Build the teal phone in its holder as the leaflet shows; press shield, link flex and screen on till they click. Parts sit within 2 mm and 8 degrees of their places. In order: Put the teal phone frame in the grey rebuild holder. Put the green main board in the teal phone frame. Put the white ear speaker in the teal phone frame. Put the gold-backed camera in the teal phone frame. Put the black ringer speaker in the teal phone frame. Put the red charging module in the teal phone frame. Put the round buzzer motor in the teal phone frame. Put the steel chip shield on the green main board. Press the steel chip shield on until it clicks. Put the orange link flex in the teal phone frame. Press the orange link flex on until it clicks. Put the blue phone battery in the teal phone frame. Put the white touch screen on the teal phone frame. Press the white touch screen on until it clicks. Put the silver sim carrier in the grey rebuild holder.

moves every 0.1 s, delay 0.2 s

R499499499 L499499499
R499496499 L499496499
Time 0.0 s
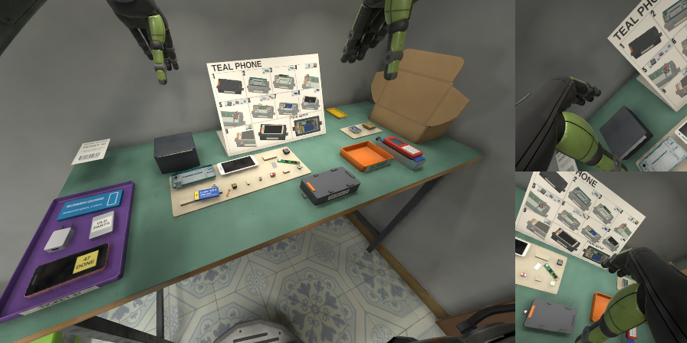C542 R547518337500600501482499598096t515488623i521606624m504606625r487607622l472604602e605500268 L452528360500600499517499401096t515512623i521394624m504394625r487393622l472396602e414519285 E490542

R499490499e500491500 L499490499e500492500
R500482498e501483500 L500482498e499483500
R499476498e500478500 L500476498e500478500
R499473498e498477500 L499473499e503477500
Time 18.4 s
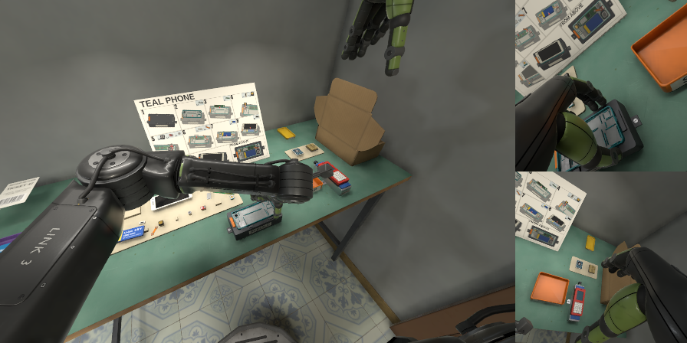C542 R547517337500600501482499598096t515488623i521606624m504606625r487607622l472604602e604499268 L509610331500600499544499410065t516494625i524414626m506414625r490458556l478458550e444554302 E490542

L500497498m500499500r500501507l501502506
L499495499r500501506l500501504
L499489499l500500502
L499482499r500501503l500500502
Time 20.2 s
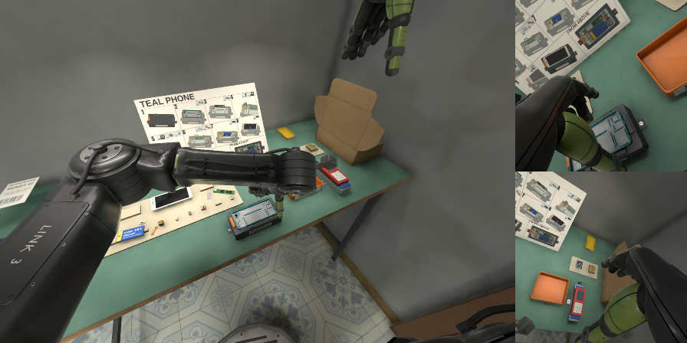C542 R547517337500600501482499598096t515488623i521606624m504606625r487607622l472604602e604499268 L509604331500600499544499410071t515512623i516395624m506456580r490460566l479461560e444551302 E490542

L498495500500501500500t500484501i500512502m500500497
L495487502500502500500t500483500
L486485507500506500500t500485498i500513501
L473489515501512500500t500491492i500511492
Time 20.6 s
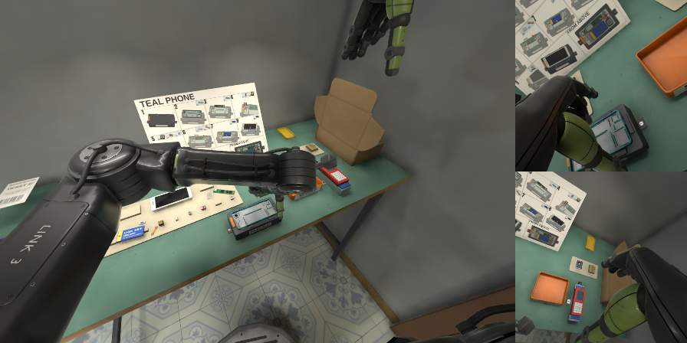C542 R547517337500600501482499598096t515488623i521606624m504606625r487607622l472604602e604499268 L509603331500600499543499410060t515504624i515401625m506457575r490460566l479461560e443550302 E490542

L461498522501518500500t501489484i500511488
L454509526500522500500t501491486i501511483e442504487
L452519528500523500500t500489490i501510489e443511483
L453525528500522500500t500489496i501510494e450516481
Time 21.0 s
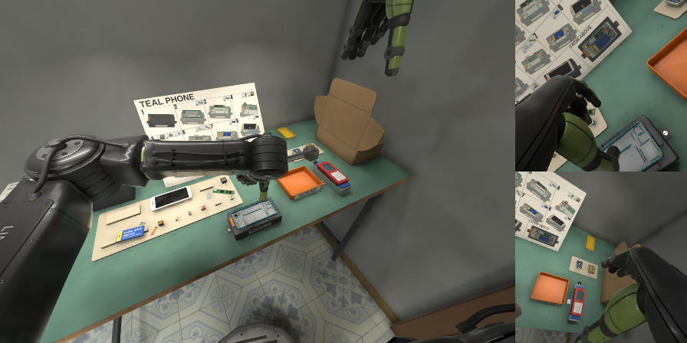C542 R547517337500600501482499598096t515488623i521606624m504606625r487607622l472604602e604499268 L496600339499600500523500403035t517487613i515418616m506457575r490460566l479461560e422549298 E490542

L461529523501519500500t501490499i501509499e462519483
L471529517501514500500t501492500i501505500e475516487
L482525510500509500500i501505500
L491520504t499505499i500502499m500500499l500500499
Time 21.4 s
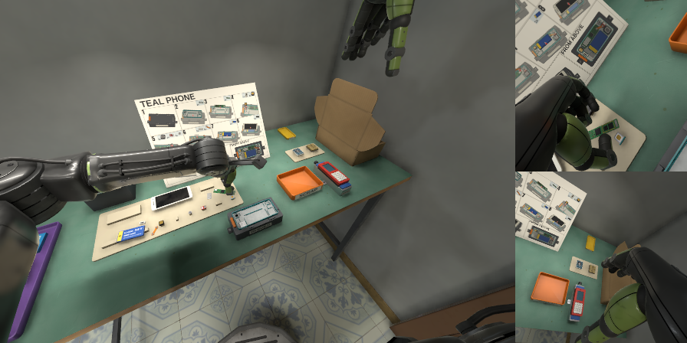C542 R547517337500600501482499598096t515488623i521606624m504606625r487607622l472604602e605500267 L478612350500600500493500400017t517475607i517430608m506457575r490460566l479461560e406556291 E490542

L497511501501501499500t499503498i500505498m500500497r500499498l501500498
Lt500499500i500502500m501500500r500499500l501500500
Lt501497501m500500501r500500501l500500501
Lt501497501
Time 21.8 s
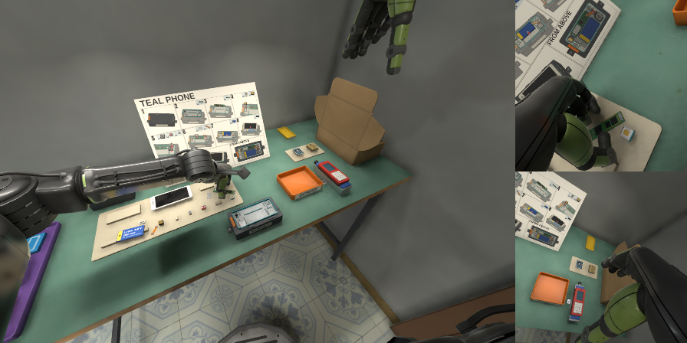C542 R547516337500600501482499598096t515488623i521606624m504606625r487607622l472604602e605499267 L474619353500600500487500401015t516476606i518434607m506457573r490460565l479461559e404559290 E490542

Lt500499499i500502499m500499500r500501500l500499500
L500499499t500499500i499500500
Li500499500
L500499499m500500501
Lr500499500l500501500
hold
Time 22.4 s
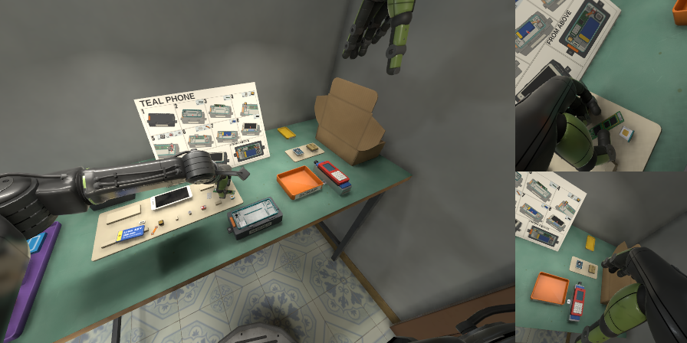C542 R547516337500600501482499598096t515488623i521606624m504606625r487607622l472604602e605499267 L474619353500600500487500401012t517472607i517434608m506456574r490460566l479460559e404559290 E490542

Li500501500
hold
L500499499
L500501499
L499503500501500500500
L498504500
L498505500502500499500
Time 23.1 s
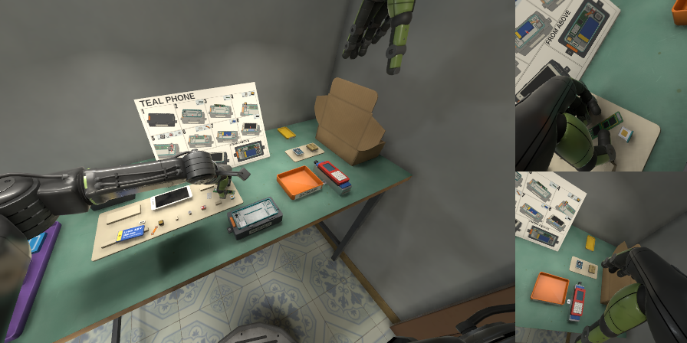C542 R547516337500600501482499598096t515488623i521606624m504606625r487607622l472604602e605499267 L474620353500600501487501401012t517472607i518435608m506456575r490460566l478461559e404560290 E490542

L499505499
L499505499
L500504499
L500499499
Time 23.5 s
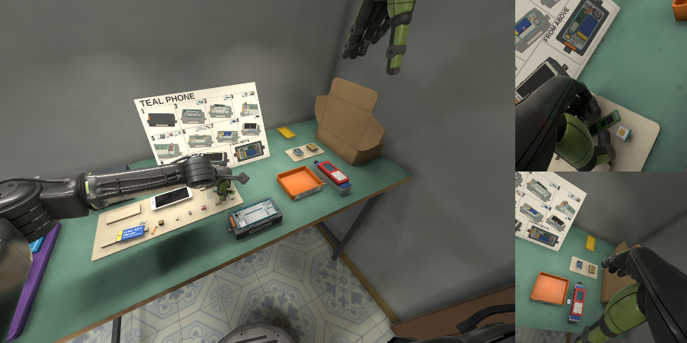C542 R547516337500600501482499598096t515488623i521606624m504606625r487607622l472604602e605499268 L474623353501600502487503401012t517472607i518435608m506456575r490460566l478461559e404562289 E490542

hold
hold
L499499499
hold
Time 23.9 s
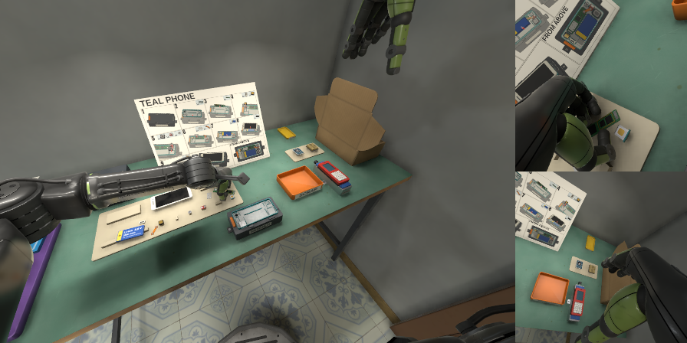C542 R547516337500600501482499598096t515488623i521606624m504606625r487607622l472604602e605499268 L474623353501600502487502401011t517472607i518435608m506456575r490460566l478461559e404562289 E490542

hold
Lt500499500i500501500
Lt500495500i500505500
hold
Li500505500
Lt500498500i500505500
Li500501500
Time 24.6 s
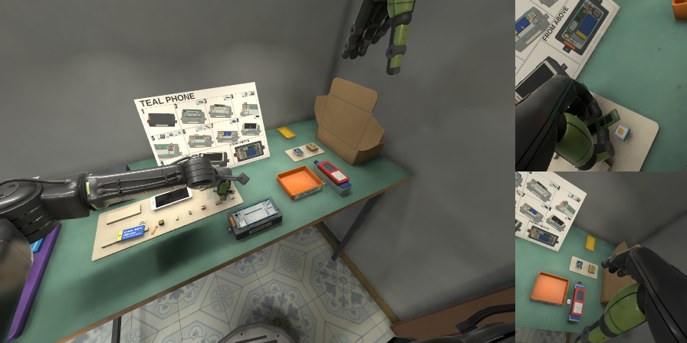C542 R547516337500600501482499598096t515488623i521606624m504606625r487607622l472604602e605499268 L474623353501600502487502401005t517468607i518440608m506456575r490460566l478461559e404562289 E490542

Lt500501499i500502499m500500499
Lt501499498i501503498m500500497r500500497l501499498
hold
Lt501496498i501504498m500500497r500500497l501500497
Lt500496498m500500497r500500497l500500498
Lm500500497l500500498
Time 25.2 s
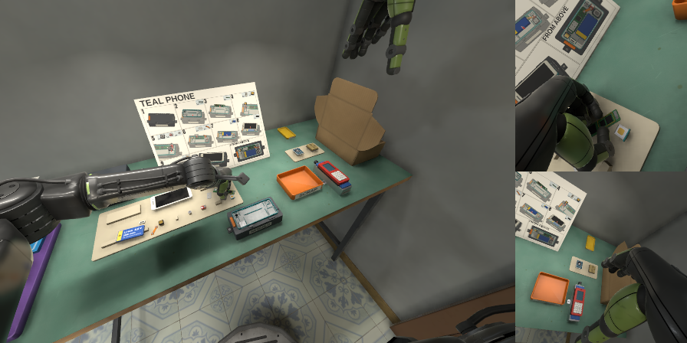C542 R547516337500600501482499598096t515488623i521606624m504606625r487607622l472604602e605499268 L474623353501600502487502401005t518468606i519440608m506456572r490459563l479460558e404562289 E490542

L500500499m500500497r500500497l500500498
Lm500500497r500500497l500499498
L499500499
Lm500500497r500499498l500499498
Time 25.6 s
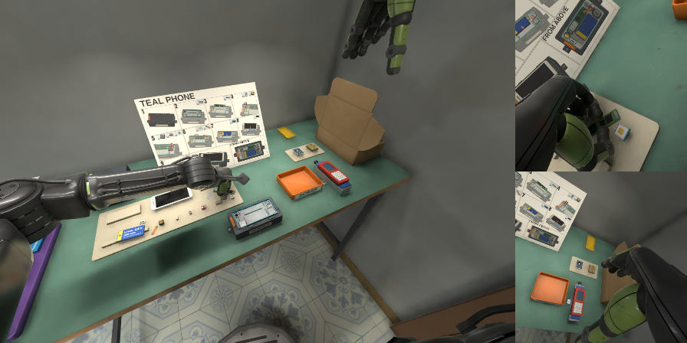C542 R547516337500600501482499598096t515488623i521606624m504606625r487607622l472604602e605499268 L474623353501600502487503401005t518468606i518440608m506456568r490460560l479460554e404562290 E490542

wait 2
Lt500497499m500499499r499499499l500499499
L499497499
L499490498500502500500
L498482496500505500500
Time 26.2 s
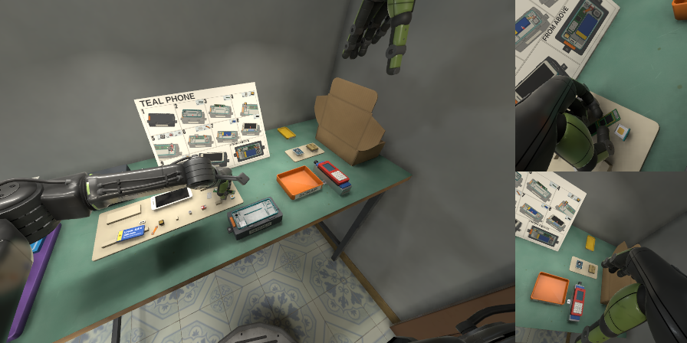C542 R547516337500600501482499598096t515488623i521606624m504606625r487607622l472604602e605499268 L474623353501600502487502401005t518468606i518440608m507456564r490458557l478459552e404562289 E490542

L496478491500513500500
L495477485500521500500
L495477479500526501500
L497479475499530501500
